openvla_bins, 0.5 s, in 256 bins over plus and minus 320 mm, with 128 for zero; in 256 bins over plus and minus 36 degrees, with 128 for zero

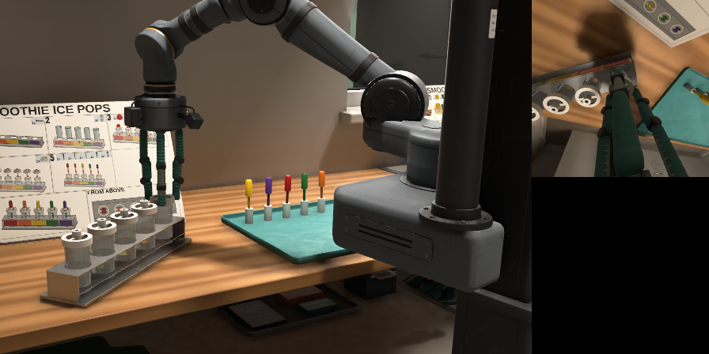R -208 36 1314, -2 98 22, -13 -22 97, 47. Base. Camera 445, 2 -97 -23

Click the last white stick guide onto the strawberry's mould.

128 131 129 128 128 128 71 128 128 128
